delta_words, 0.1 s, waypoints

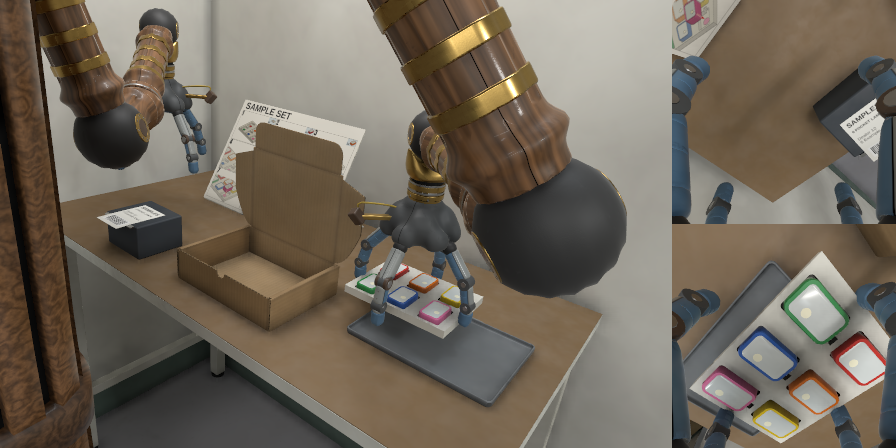R 170 444 781, 1 100 1, 62 -2 78, 178, tips 0 -98 179, 105 -1 177, 0 100 179, -105 -1 177. L -378 352 1181, 0 100 0, 79 0 -62, 195, tips 0 110 179, 110 0 179, 0 -110 179, -110 0 179. Base. Camera 1319, 3 38 92, 100 -9 0

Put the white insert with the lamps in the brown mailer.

R left 57 up 8 near 49 tipnear 1 tipleft 1 close 14t500500500i447506503m502487502r550504503 L left 1 tipaway 0 B501500500
